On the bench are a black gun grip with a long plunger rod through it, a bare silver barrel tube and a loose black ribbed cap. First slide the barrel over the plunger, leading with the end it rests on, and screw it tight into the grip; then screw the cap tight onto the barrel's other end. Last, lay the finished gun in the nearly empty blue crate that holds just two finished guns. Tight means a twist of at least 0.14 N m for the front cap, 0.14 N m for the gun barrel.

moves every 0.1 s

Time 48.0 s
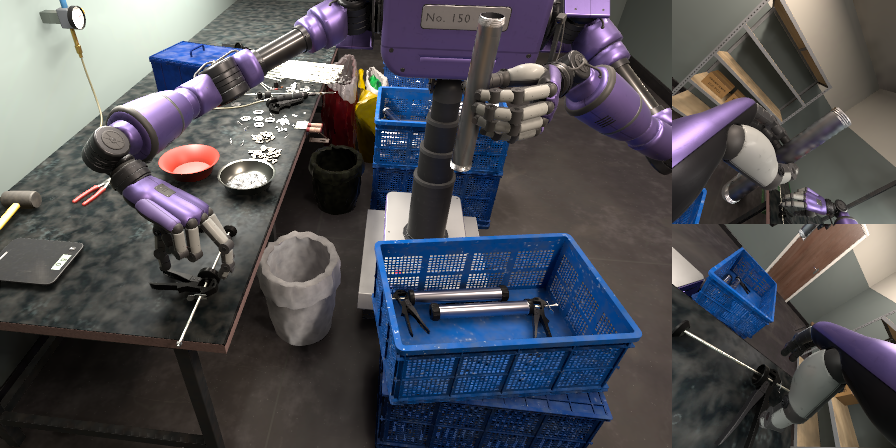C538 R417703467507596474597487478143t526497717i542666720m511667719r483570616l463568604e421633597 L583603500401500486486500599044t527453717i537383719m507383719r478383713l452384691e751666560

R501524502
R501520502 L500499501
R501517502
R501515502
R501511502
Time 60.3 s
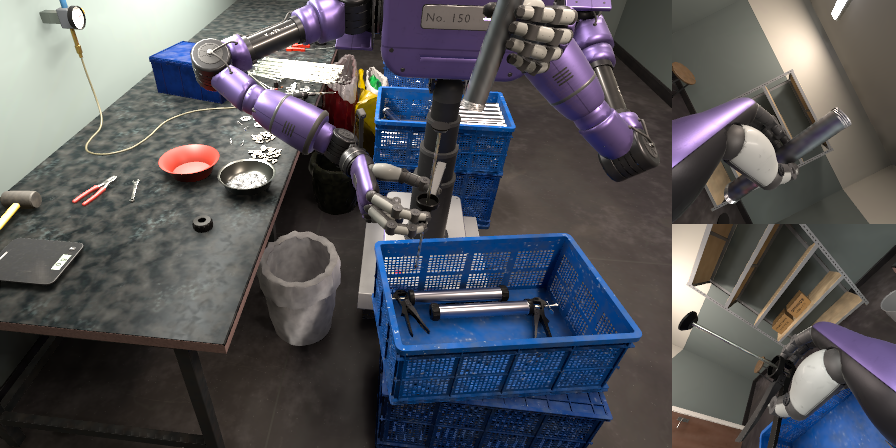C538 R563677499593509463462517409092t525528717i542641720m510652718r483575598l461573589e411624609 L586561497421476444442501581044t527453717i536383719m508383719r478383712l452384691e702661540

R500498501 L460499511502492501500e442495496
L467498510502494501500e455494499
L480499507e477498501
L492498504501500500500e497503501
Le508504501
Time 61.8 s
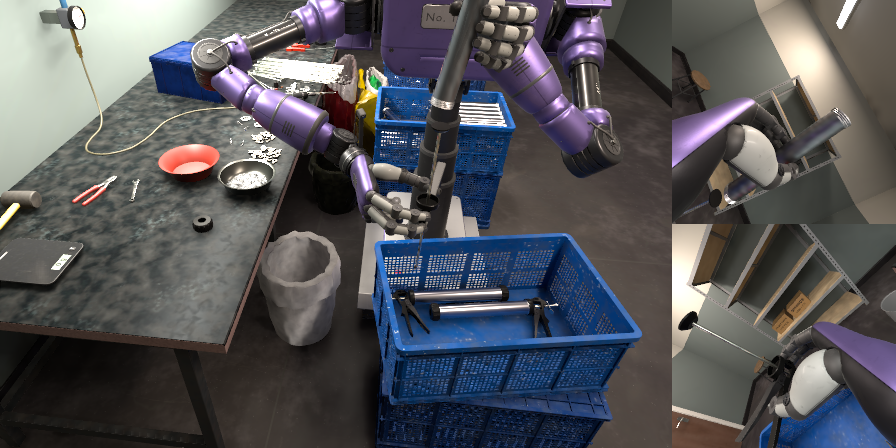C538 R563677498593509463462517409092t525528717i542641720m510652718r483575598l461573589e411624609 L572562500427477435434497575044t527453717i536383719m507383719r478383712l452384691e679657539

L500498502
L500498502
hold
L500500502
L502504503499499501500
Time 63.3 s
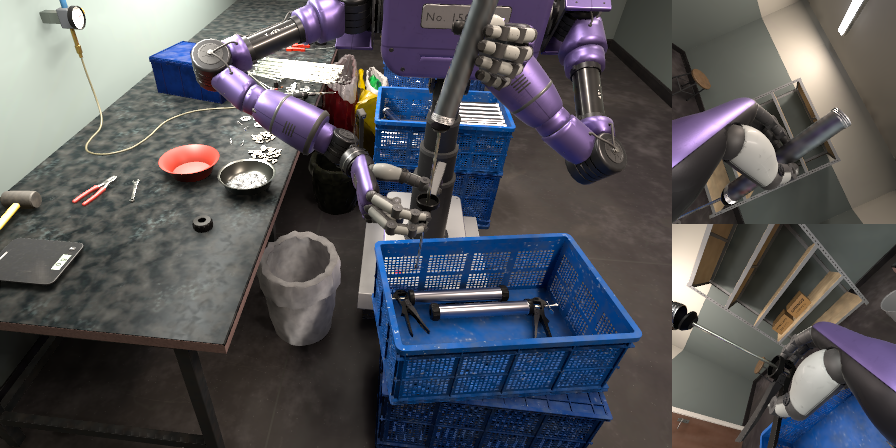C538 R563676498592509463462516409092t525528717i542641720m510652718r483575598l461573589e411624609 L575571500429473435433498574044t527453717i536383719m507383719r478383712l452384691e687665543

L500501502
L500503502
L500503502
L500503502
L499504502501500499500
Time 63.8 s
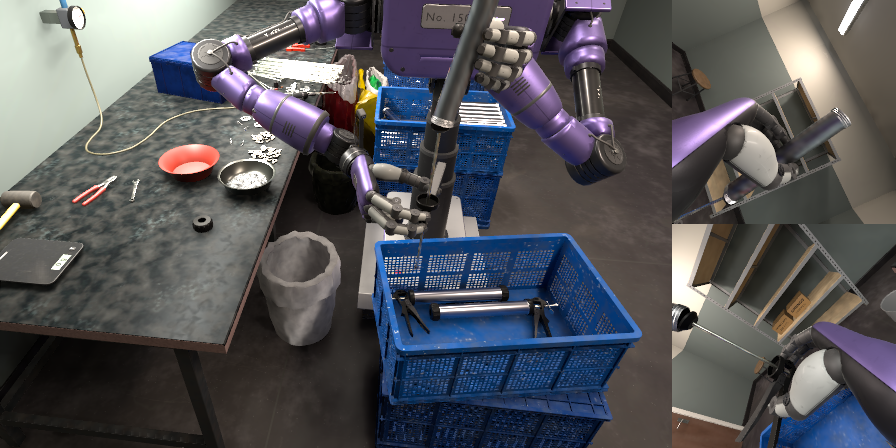C538 R563677498592509463462516409092t525528717i542641720m510652718r483575598l461573589e411624609 L575573501429473435433498574044t527453717i536383719m507383719r478383712l452384691e687667544

L500504502
L500504502
L499504502e511504501
L499503501
L500503501500501500500
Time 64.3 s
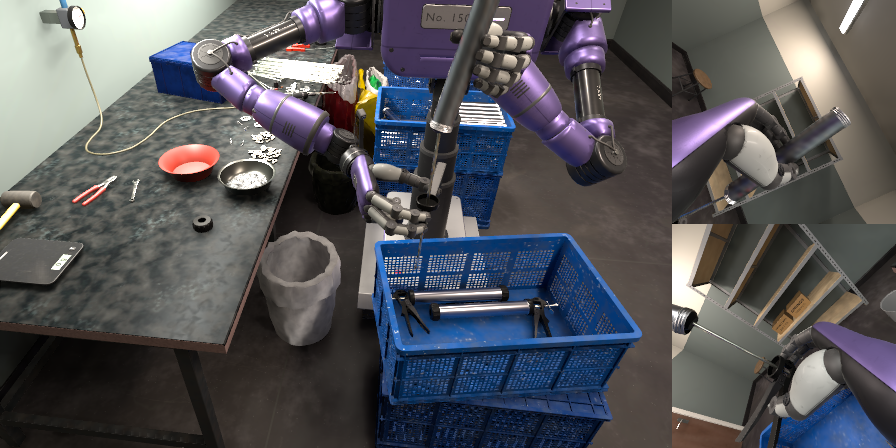C538 R563677498592509463462516409092t524528717i542641720m510652718r483575598l461573589e411624609 L575576500429474435433498574044t527453717i536383719m507383719r478383712l452384691e688668544

L500504502
L500503502
hold
hold
hold
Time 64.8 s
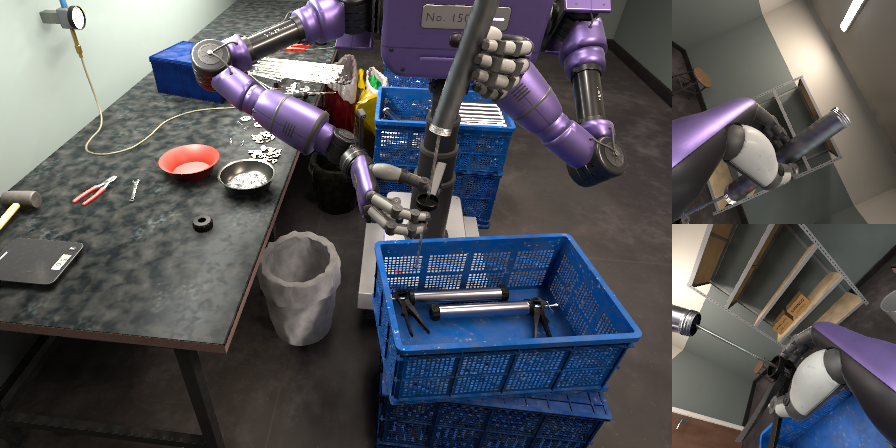C538 R563677498592509463462516409092t524528717i542641720m510652718r483575598l461573589e411624609 L575578500428474436434498575044t527453717i536383719m507383719r478383712l452384691e689669545

hold
L498500501500500498500
L495502499501500497500t501473493m500508497r500502500
L492505497503500495500
L490507496504500493500e500495496
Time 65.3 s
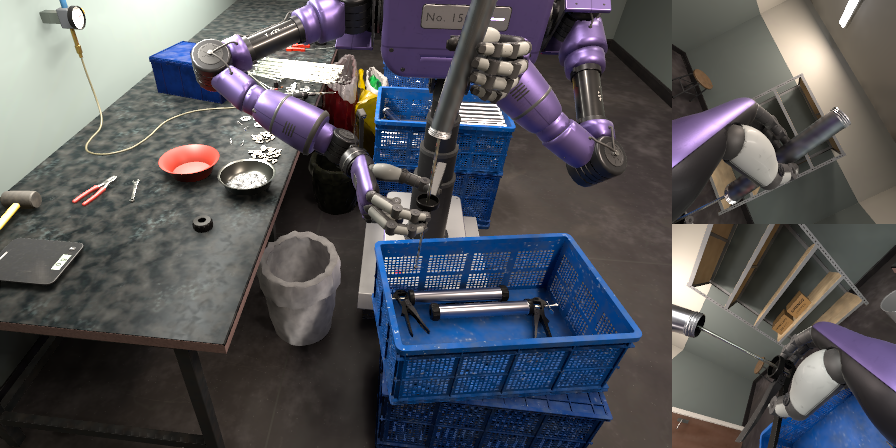C538 R563677498592509463462516409092t524528717i542641720m510652718r483575598l461573589e411624609 L573580499427479435434499575044t527453717i536383719m507383719r478383713l452384691e688668545

L488508495504500492500e500493495
L488509494505500492500e499493496
L488511494505500492500e499495497
L489513496504500493500e501499499
L492519498502500495500e506506503
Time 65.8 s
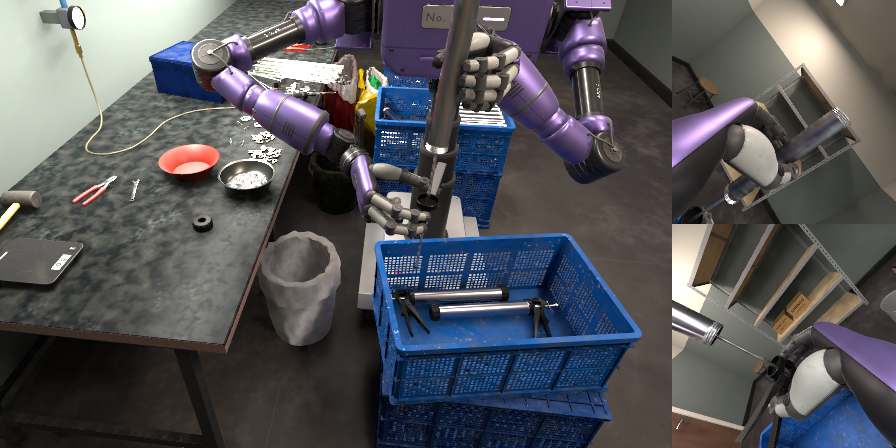C538 R563677498592509463462516409092t524528717i542641720m510652718r483575598l461573589e411624609 L566587495425495434434502575044t527453717i536383719m507383719r478383713l452384691e685665542

L496524499501500497500e512512507
L499528501e517517510
L500529501e518518511
L500531501e518518512
L500528501e517516511
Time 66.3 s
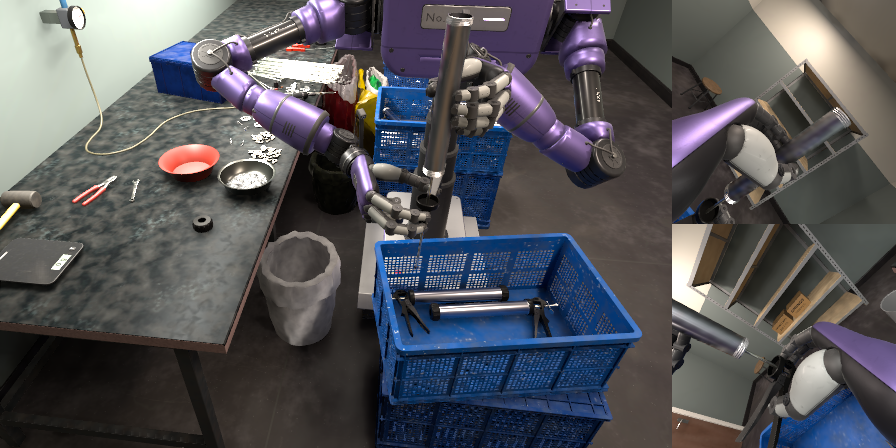C538 R563677498592509463462517409092t524528717i542641720m510652718r483575598l461573589e411624609 L565603494425497434434503575044t527453717i536383719m507383719r478383713l452384691e691672547

L500520502e513511508
L500513502e509507505
L499506502e506503503
hold
hold
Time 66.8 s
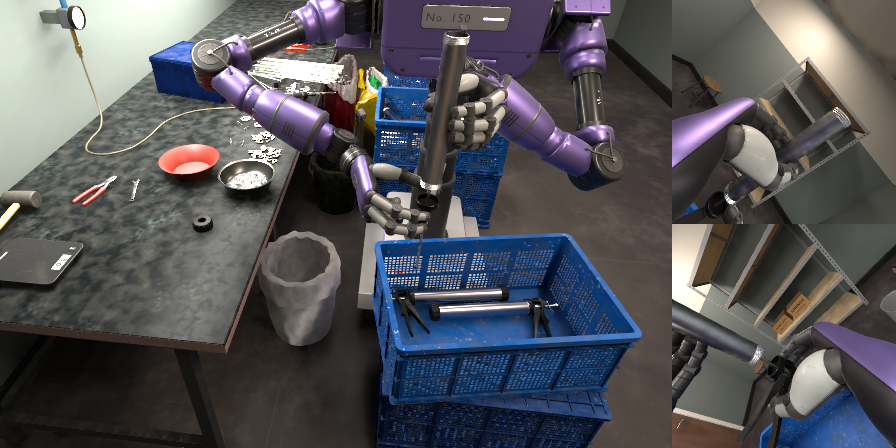C538 R563676498592509463462516409092t524528717i542641720m510652718r483575598l461573589e411624609 L564611494425496434434503575044t527453717i536383719m507383719r478383713l452384691e694676550

hold
L500498501
hold
hold
hold
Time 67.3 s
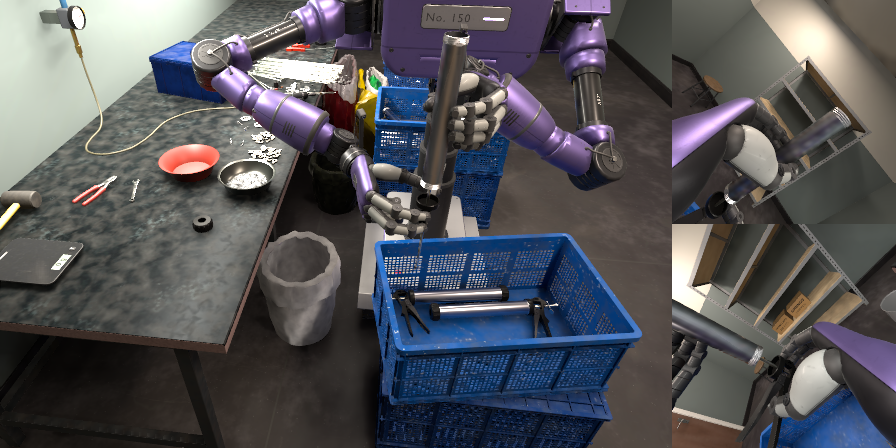C538 R563677498592509463462516409092t524528717i542641720m510652718r483575598l461573589e411624609 L564610494425497434434503575044t527453717i536383719m507383719r478383713l452384691e693676550

R500493501
R500487501
R501482501
R501480501
R500483501
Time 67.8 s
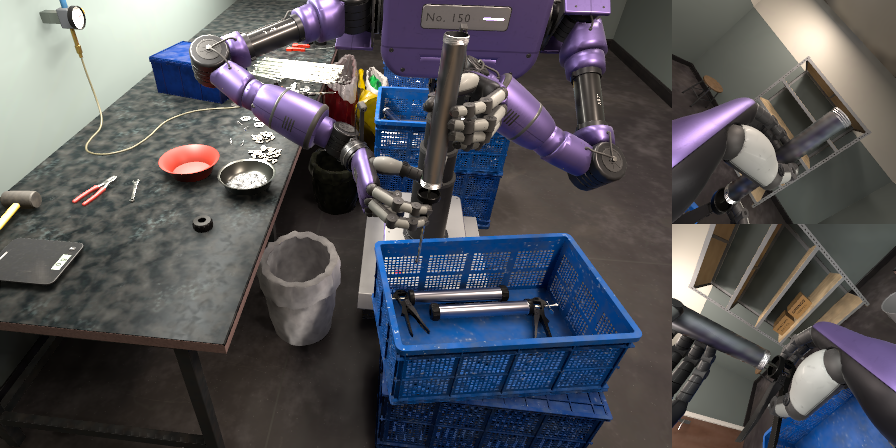C538 R563670498592509463462517409092t524528717i542641720m510652718r483575598l461573589e410621609 L565610494425497434434503575044t527453717i536383719m507383719r478383713l452384691e693676550

R500486501
R501492501
hold
R500498501
hold
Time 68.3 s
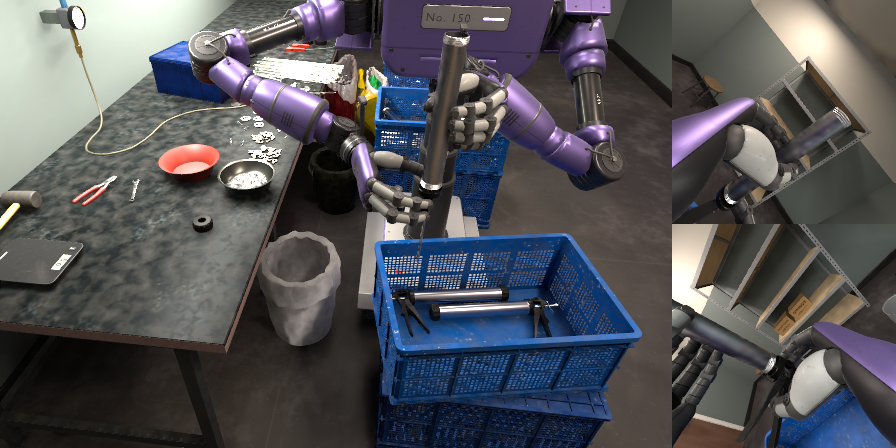C538 R563667498592509463462516409092t524528717i542641720m510652718r483575598l461573589e410619610 L564611494425497434434503575044t527453717i536383719m507383719r478383713l452384691e693676550

hold
hold
R501497501
R501495501
R501494502
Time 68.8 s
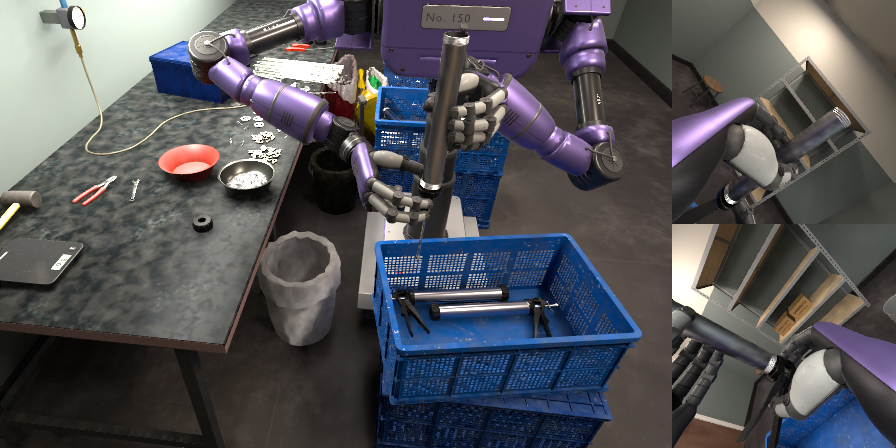C538 R563666498592509463462516409092t524528717i542641720m510652718r483575598l461573589e410619610 L564610494425497434434503575044t527453717i536383719m507383719r478383713l452384691e693676550

R500494502
R500494501
R500494501
R501494502
R501493502
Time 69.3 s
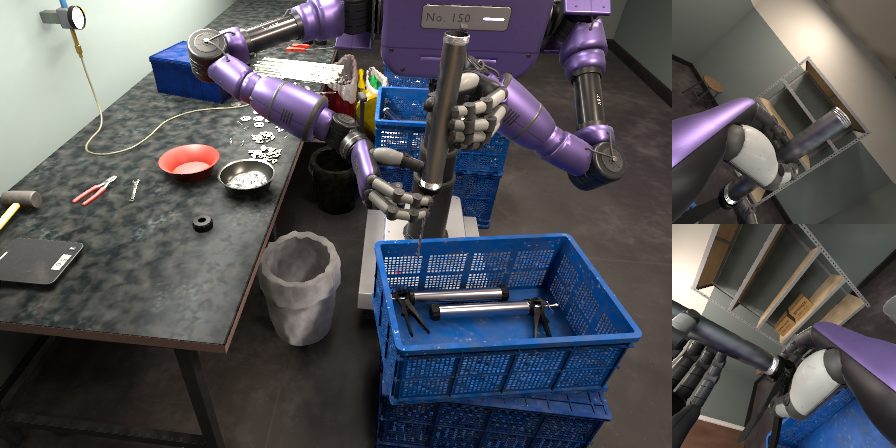C538 R563664498592509463462516409092t523529717i542641720m510652718r483575598l461573589e409617610 L565610494425497434434503575044t527453717i536383719m507383719r478383713l452384691e693676549

R501492501
R500498501 L501499501
hold
L500500502
hold
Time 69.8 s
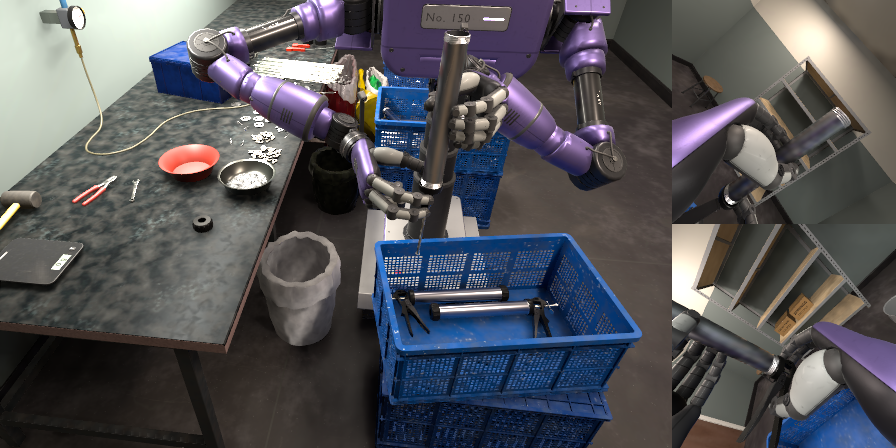C538 R563664498592509463462516409092t523529717i542641719m509652718r483575598l461573589e409617610 L565610494425497434434503575044t527453717i536383719m507383719r478383713l452384691e693675549

hold
hold
R501498499
R502498498
hold
hold
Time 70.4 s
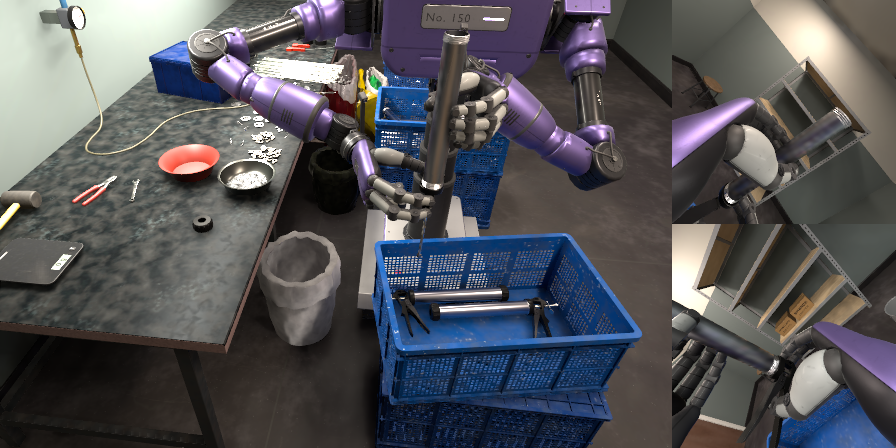C538 R563664497593509463462516409092t523529717i543641719m509652718r483575598l461573589e410617609 L565610494425497434434503575044t527453717i536383719m507383719r478383713l452384691e693675549

R500498501
hold
hold
R500496501
R500495502
R500494502
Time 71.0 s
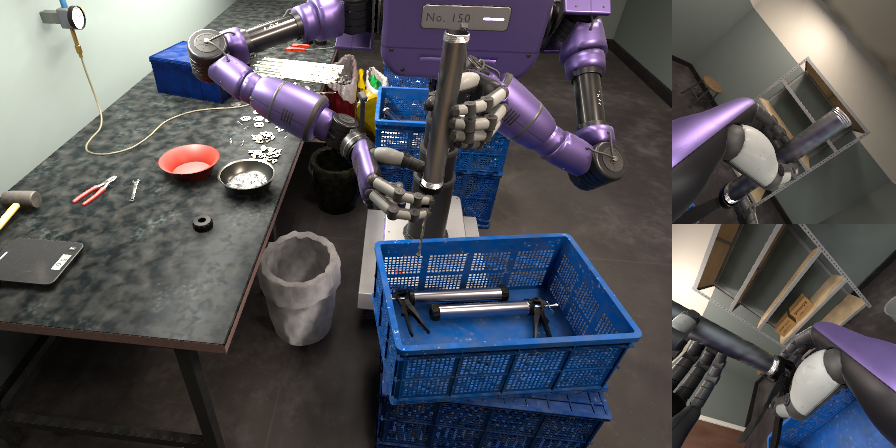C538 R563664498592509463462516409092t522529717i542641719m509652718r483575598l461573589e410617610 L565610494425497434434503575044t527453717i536383719m507383719r478383713l452384691e694675549

R501493501
R501492501
R500499501 L501499502500500500500
R500500501
hold
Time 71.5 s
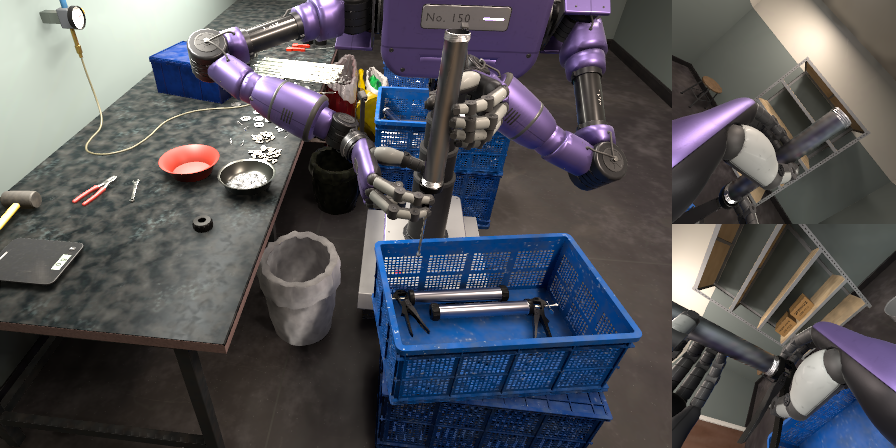C538 R563663497593509463462516409092t522529717i543641719m509652719r483575598l461573589e410617610 L565609494425497434434504575044t527453717i536383719m507383719r478383713l452384691e694675549

hold
L500499502
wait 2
R501500501 Lt500473492r501504499
R501501501 L500499502
hold
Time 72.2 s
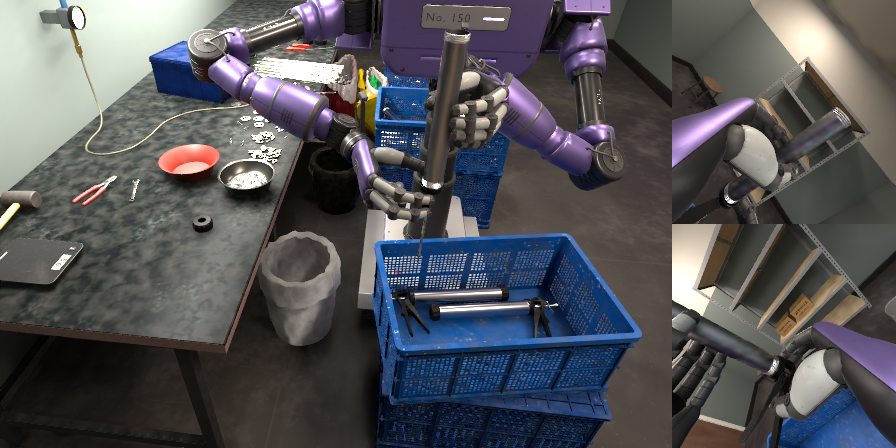C538 R563664497593509463462516409092t523529717i543641719m509652719r483575598l461573589e410618609 L565609494425497434434503575044t527453717i536383719m507383719r479383713l452384691e694675549

R500500502
hold
hold
hold
hold
R500496501
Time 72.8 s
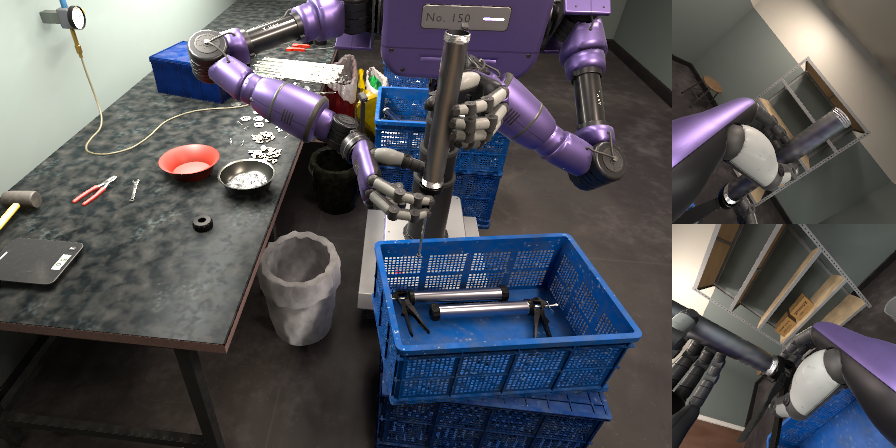C538 R563664498592509463462516409092t523529717i543641719m509652719r483575598l461573589e410618610 L565609494425497434434503575044t527453717i536383719m507383719r479383713l452384691e694675549

R500494501
R500493501
R501492501
R501491501
R500499501 L501499502
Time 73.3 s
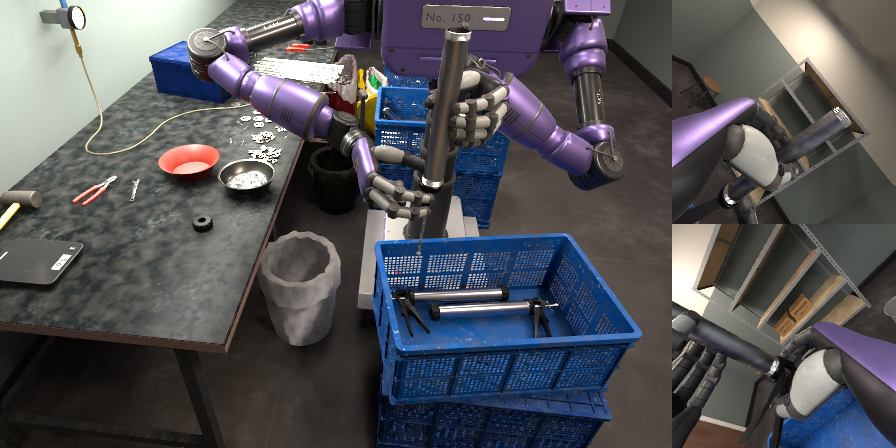C538 R563662497592509463462516409091t521529717i542641719m509652719r483575598l461573589e410616610 L565608494425496434434503575044t527453717i536383719m507383719r479383713l452384691e693675549

R500501501
L500501501
hold
hold
hold
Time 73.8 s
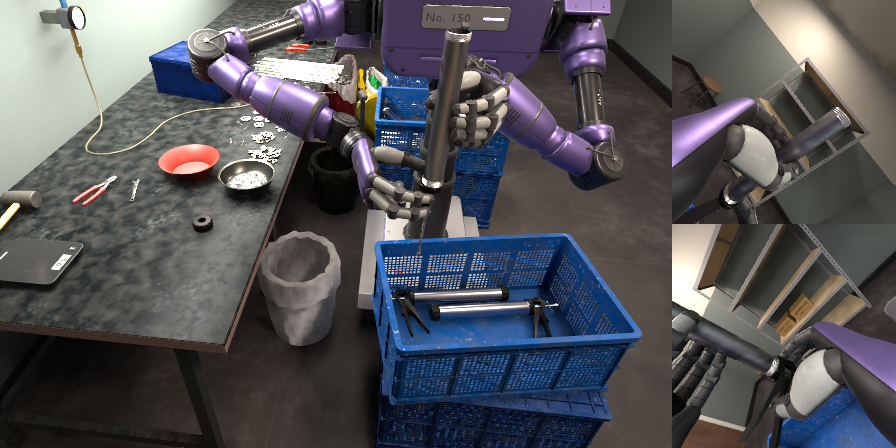C538 R563663497592509463462516409092t522529717i543641719m509652719r483575598l461573589e410617610 L565609494425497434434503575044t527453717i536383719m507383719r479383713l452384691e694675549

R501500501
R502501501
hold
hold
R500499502
hold
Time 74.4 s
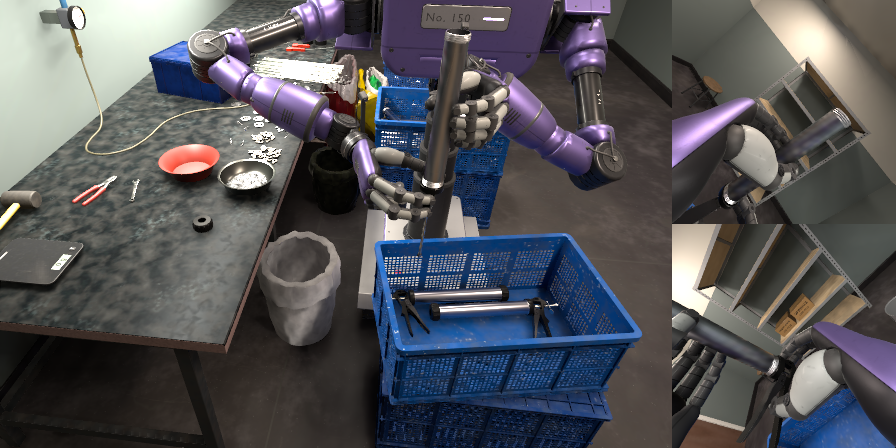C538 R564664497592509463462516409092t523529717i543641719m509652719r483575598l461573589e410618609 L565609494425497434434503575044t527453717i536383719m507383719r479383713l452384691e694675549

hold
hold
R500497501
R500495501
R500493501
R501493502
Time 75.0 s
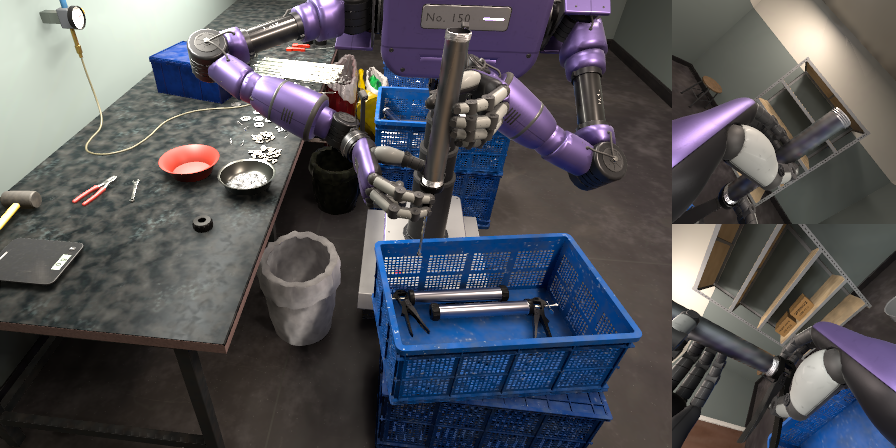C538 R563663497592509463462516409092t522529717i543641719m509652719r483575598l461573589e410617610 L565608494425497434434503575044t527453717i536383719m507383719r479383713l452384691e694675549

R501492502
R500499501 L501499501
hold
hold
hold
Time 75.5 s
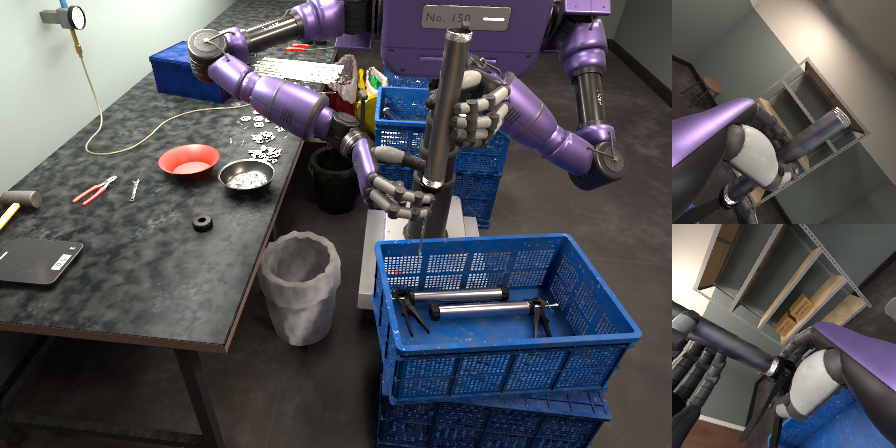C538 R563663497593509463462516409092t523529717i543641719m509652719r483575598l461573589e410617610 L565608493425497434434503575044t527453717i536383719m507383719r479383713l452384691e694675549

L500499503
hold
hold
R501498499
R500498497 L500499502
R499498496
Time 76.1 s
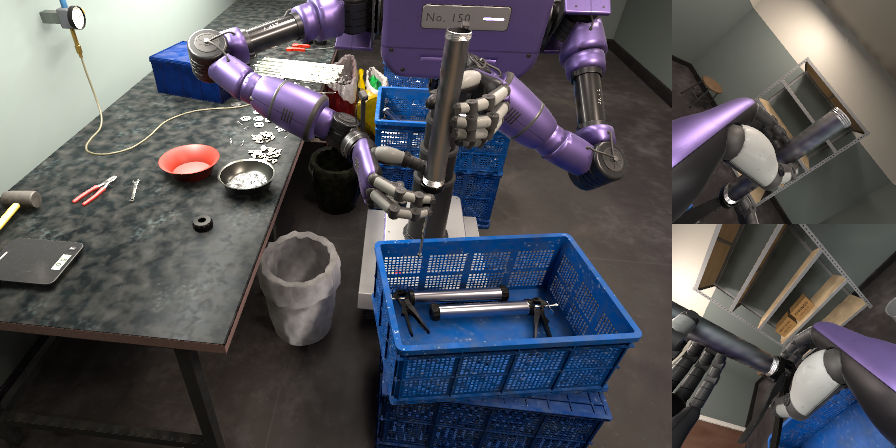C538 R563663497593509463462516409092t522529717i543641719m509652719r483575598l461573589e410617609 L565608494425497434434503575044t527453717i536383719m507383719r479383713l452384691e694675549

hold
R500498501
R501498503
R502498505
hold
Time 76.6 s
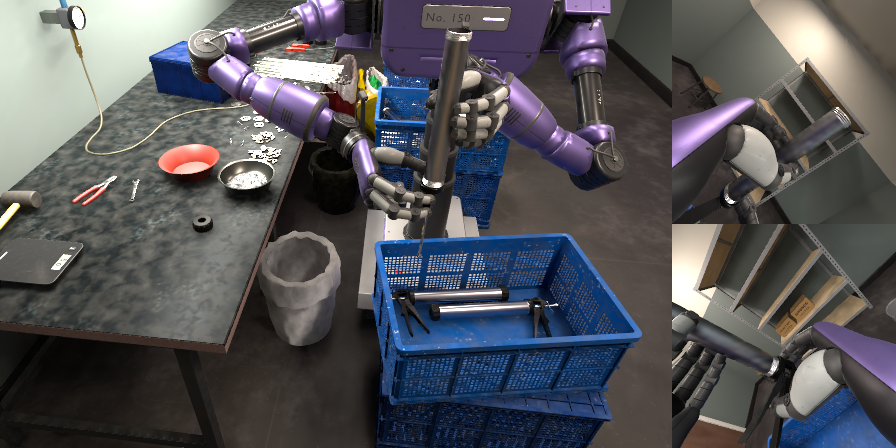C538 R563663497592509463462516409091t522529717i543641719m509652719r483575598l461573589e410618609 L565608494425497434434504575044t527453717i536383719m507383719r479383713l452384691e694675549

R501498503
hold
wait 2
R500497501
R500496501
R500494502
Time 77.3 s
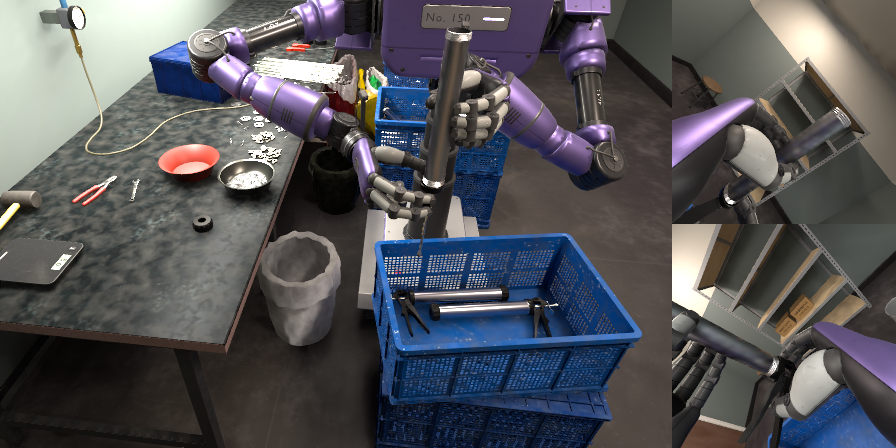C538 R563663497592509463462516409091t522529717i543641719m509652719r483575598l461573589e410617609 L565608494425497434434503575044t527453717i536383719m507383719r479383713l452384691e694675549

R501493502
R501493501
R500498501 L501499501
Lt499473493i500516496r499503499
L500500502
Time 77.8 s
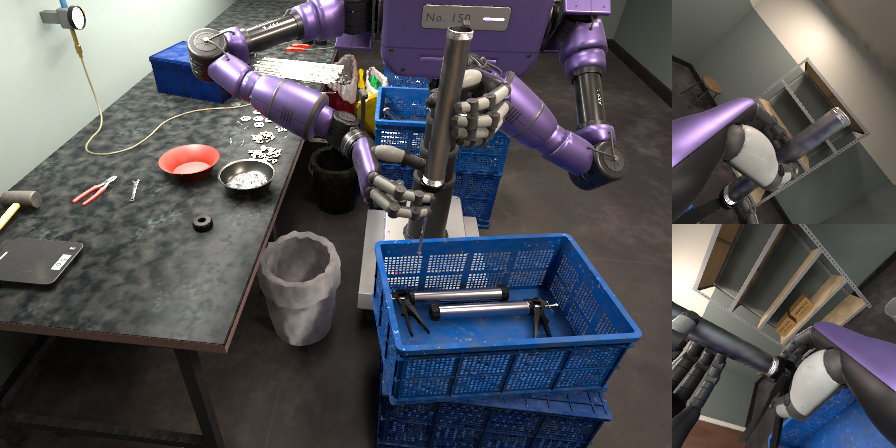C538 R563662497592509463462516409091t522529717i542641719m509652719r483575598l461573589e410617610 L565608493425497434434503575044t527453717i536383719m507383719r479383713l452384691e694675549

hold
hold
hold
R502501501
R502502502
R502503502
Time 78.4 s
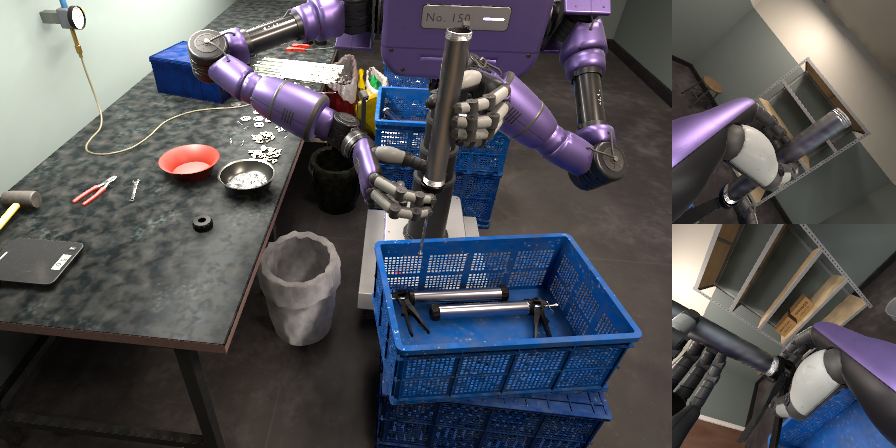C538 R564663497592509463462516409092t523529717i543641719m509652719r483575598l461573589e410618609 L566608494425497434434503575044t527453717i537383719m507383719r478383712l452384691e694675549

hold
hold
R500499501501500500500
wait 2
R501499500500500500500
R502499499499500499500
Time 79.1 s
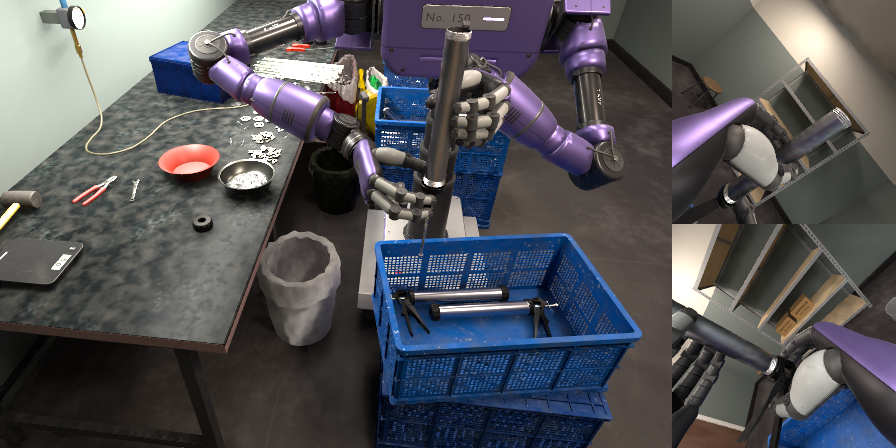C538 R564663497593508463462516409092t523529717i543641719m510652719r483575598l461573589e410618609 L565608494425497434434503575044t526453717i537383719m507383719r478383712l452384691e694675549

R501499500500500499500
R500499501
hold
hold
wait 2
R500497501
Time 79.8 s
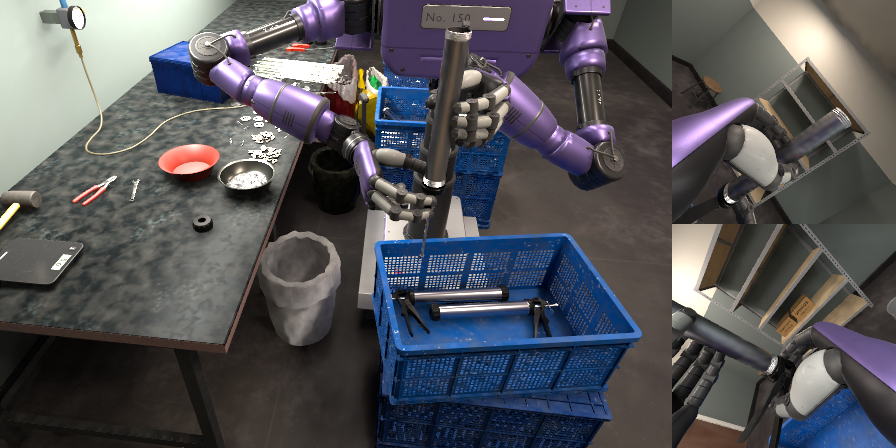C538 R564664497593508463462516409092t523529717i543641719m510652719r483575598l461573589e411619609 L565608494425497434434503575044t526453717i537383719m507383719r478383712l452384691e694675549

R500495501
R501493501
R501493502
R501493502
R500498501 L501499502
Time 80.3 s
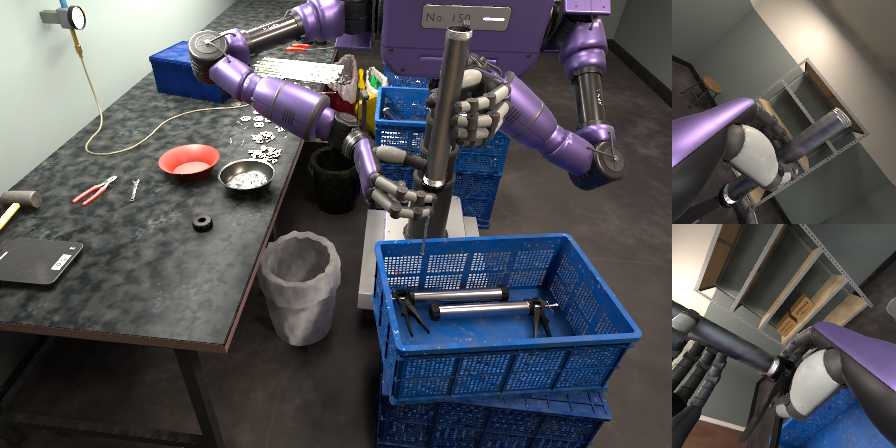C538 R564662497593508463462516409091t522529717i543641719m509652719r483575598l461573589e410618609 L566608494425497434434503575044t527453717i537383719m507383719r478383712l452384691e694675549

hold
L500500501
hold
hold
hold
R500499500500500500500
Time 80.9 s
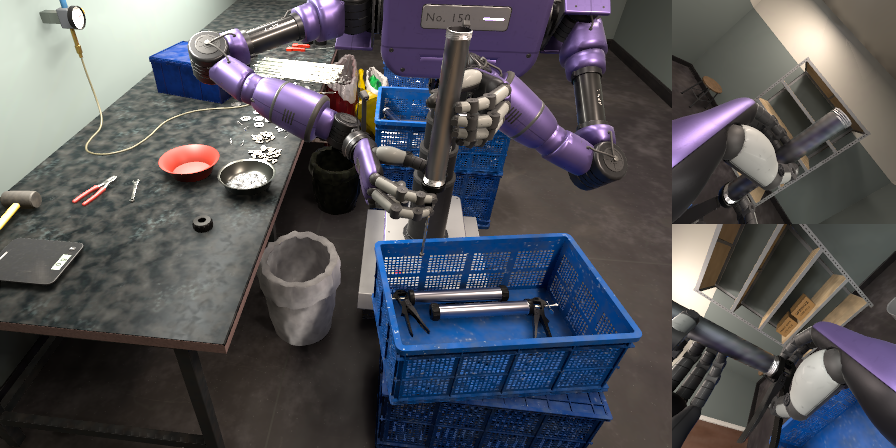C538 R564662497593508463462516409092t522529717i543641719m509652719r483575598l461573589e410618609 L566608493425497434434503575044t527453717i537383719m507383719r478383712l452384691e694675549

R500498499499500500500
R500498499
R500498499499500500500
hold
R500498500
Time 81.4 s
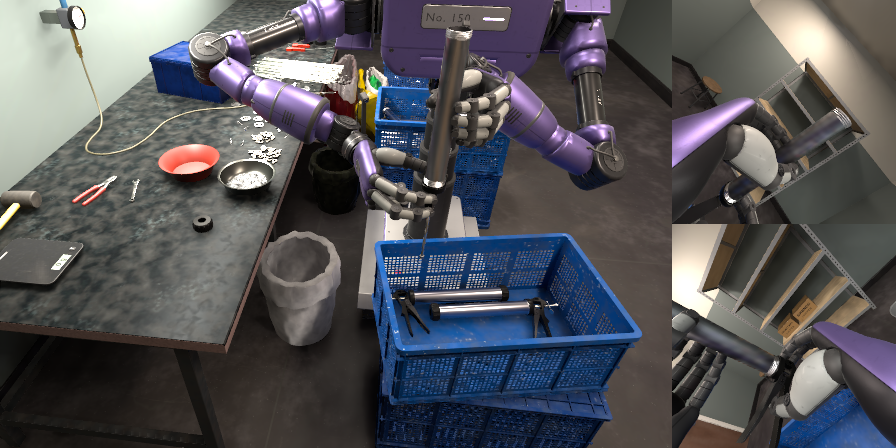C538 R564662495593507463462514408092t522529717i543641719m509652719r483575598l461573589e411620609 L566608493425497434434503575044t526453717i537383719m507383719r478383713l452384691e694675549

hold
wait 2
R500498502
R500498503501500500500
R500498504
R500497504502500500500
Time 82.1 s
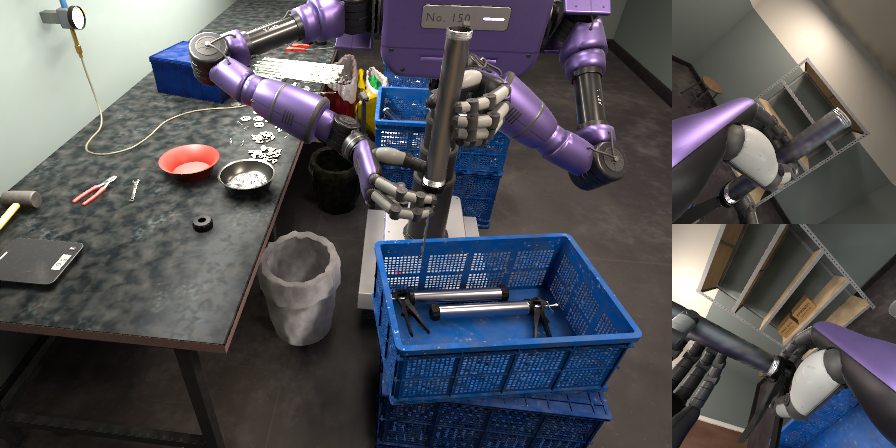C538 R564662496593507463462514409092t523529717i543641719m509652719r483575598l461573589e410619609 L566608493425497434434503575044t526453717i537383719m507383719r478383713l452384691e694675549

R500497503
R500497503501500501500
R500498503
R500497503501500500500
hold
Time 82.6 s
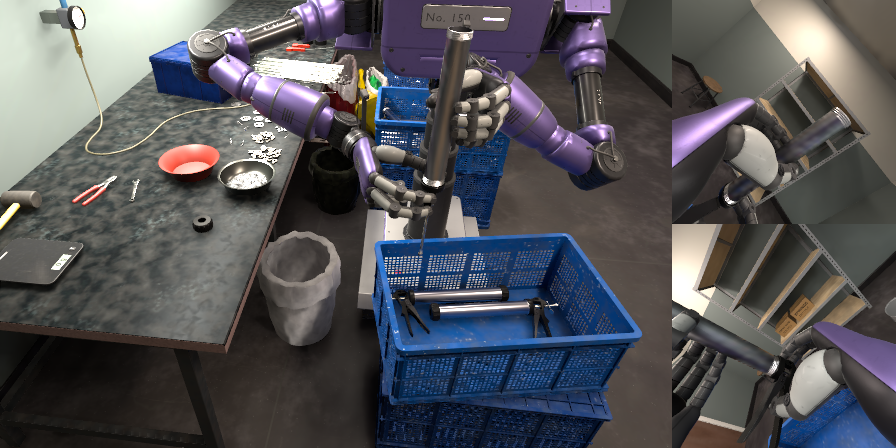C538 R564662497592509463462516409092t522529717i543641719m509652719r483575598l461573589e410618609 L566608493425497434434503575044t527453717i537383719m507383719r478383712l452384691e694675549

hold
hold
R500498502501500500500
R500498503
R500498503501500500500
R500498503
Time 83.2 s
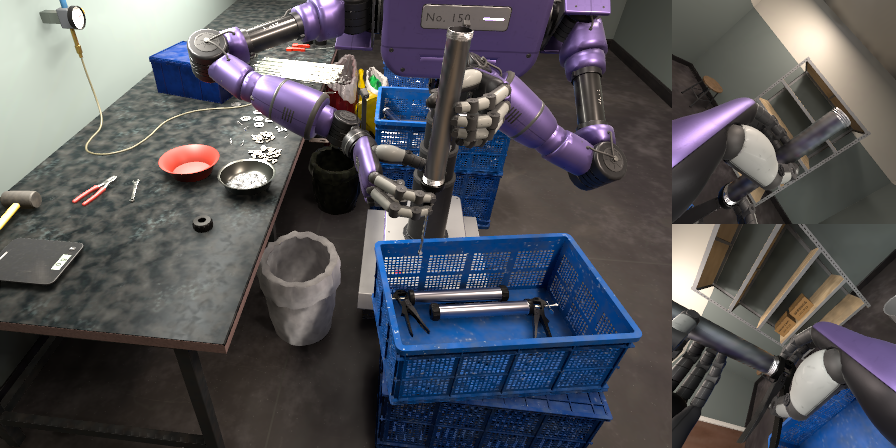C538 R564662497592509463462517409091t522529717i543641719m509652719r483575598l461573589e410617609 L566608493425497434434503575044t527453717i537383719m507383719r478384712l452384691e693675549

R500497503501500500500
hold
hold
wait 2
R500498501
R500498500
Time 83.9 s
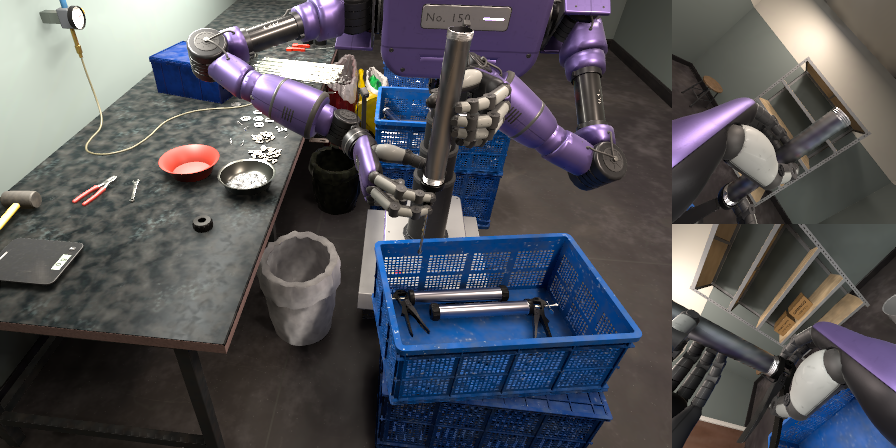C538 R564662498592509463462518409091t522529717i543641719m509652719r483575598l461573589e410617610 L566608493425497434434503575044t527453717i537383719m507383719r478384712l452384691e693675549

R501498499499500500500
R501497499
R501496500
R500494501
R500493502500500500500
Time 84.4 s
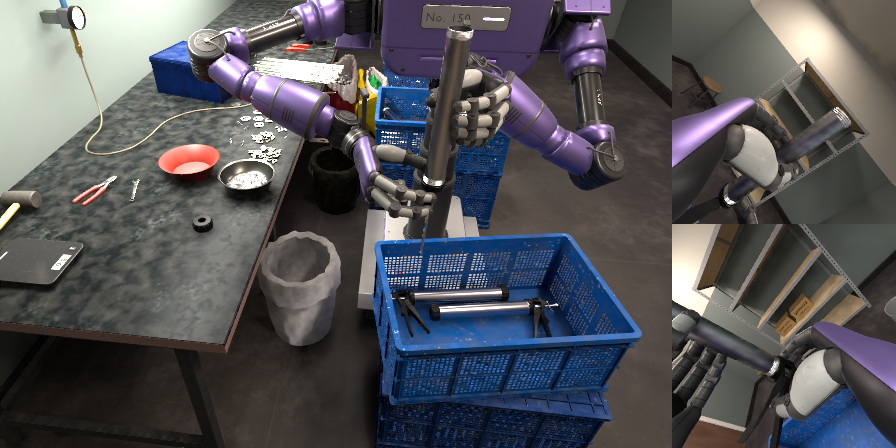C538 R564661497592509463462517409091t522529717i543641719m509652719r483575598l461573589e410617609 L566607493425497434434503575044t527453717i537383719m507383719r478384712l452384691e694675549

R500493502
R501492501
R500498501500500500500 L501499502500500500500t497473493m500507498r501502500
hold
hold
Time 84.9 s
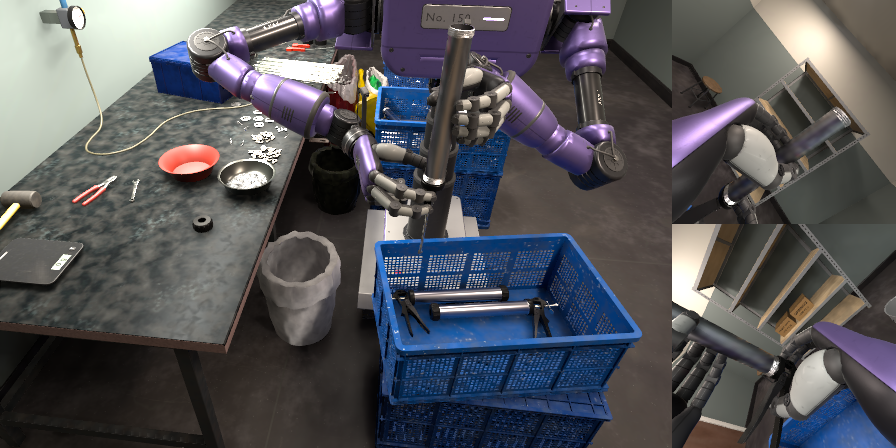C538 R564661497592509463462517409091t521529717i542641719m509652719r483575598l461573589e410617609 L566607493425496434434503575044t528453717i537383719m507383719r478384713l452384691e694675549

hold
hold
hold
R501500501
R501502501
R501504501
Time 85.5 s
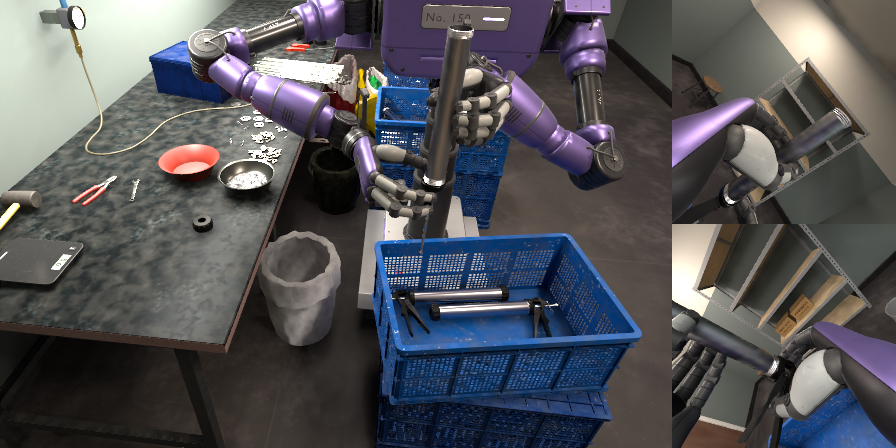C538 R564662497592509463462516409091t522529717i543641719m509652719r483575598l461573589e410617609 L566607493425497434434503575044t526453717i537383719m507383719r479383713l452384691e693675549

R500504502
R500502503501500499500
R501499502
hold
hold
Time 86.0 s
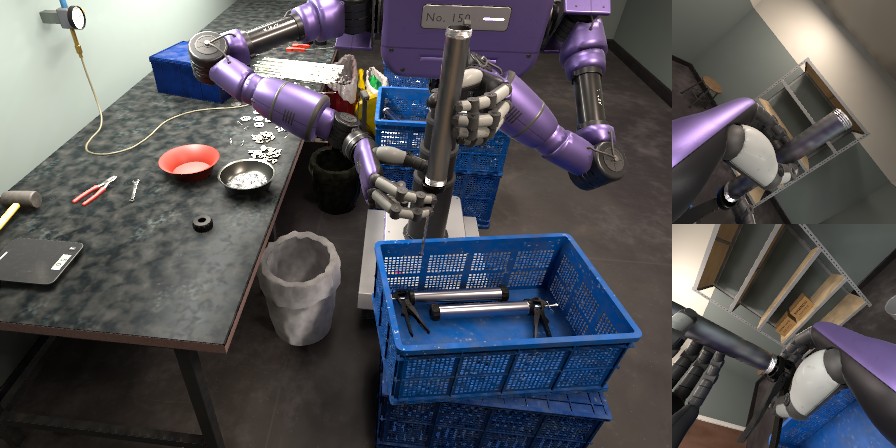C538 R564663497592508463462517409091t523529717i543641719m510652719r483575598l461573589e410619609 L566607493425497434434503575044t525453717i537383719m507383719r479382713l452384691e694675549

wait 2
R501498500500500499500
R502498499499500499500 Lt501473493r500504499
R502498498499500499500
hold
R501498500500500499500
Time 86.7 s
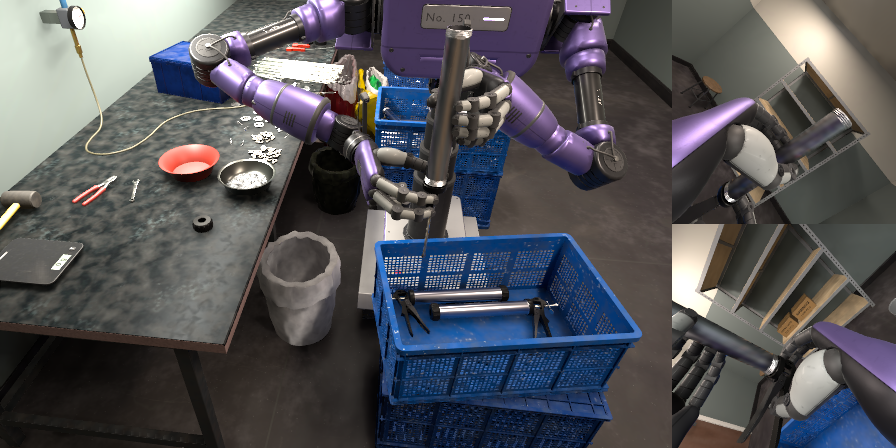C538 R565662496593507463462515409091t523529717i543641719m510652719r483575598l461573589e411620609 L566607493425497434434503575044t526453717i537383719m507383719r478382713l452384691e694675549

hold
hold
hold
R500498502
hold
hold
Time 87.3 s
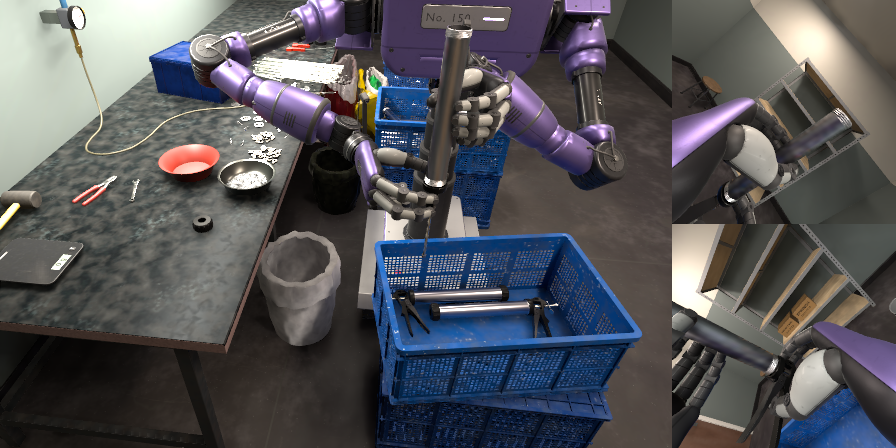C538 R565662496593506463462515409091t522529717i543641719m510652719r483575598l461573589e411621609 L566607493425496434434503575044t526453717i537383719m507383719r478382713l452384691e694675549

R500497501
R500495501
R500493502
R501493502 Lt502473493r501505499
R501493501
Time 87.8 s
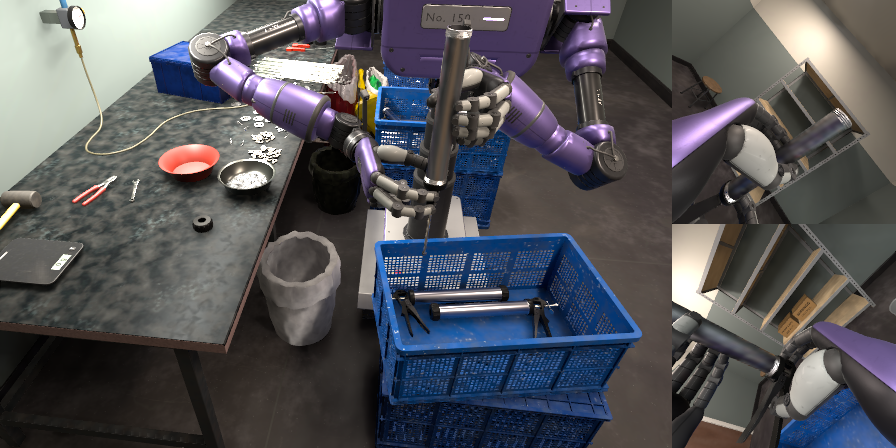C538 R565660496593506463462515409091t522529717i543641719m510652719r483575598l461573589e411620609 L566607493425496434434503575044t526453717i537383719m507383719r479383713l452384691e694675549

R500494501
R500493501
R500493501
R500498501 L501499502
R501500501
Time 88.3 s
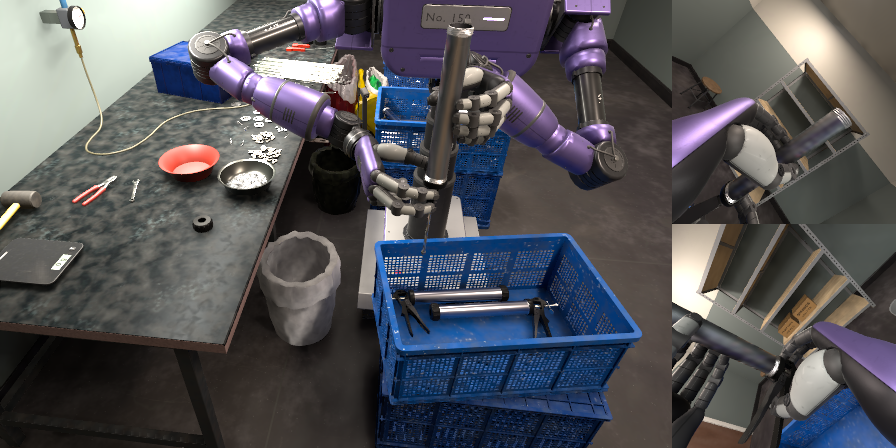C538 R565659496593506463462515409091t521529717i543641719m509652719r483575598l461573589e410619609 L566607493425496434434504575044t527453717i537383719m507383719r479383713l452384691e694675549

hold
hold
L500499502
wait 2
R499498500500496500500 L501499501500505500500
R498497499500491500500 L502499499500512500500
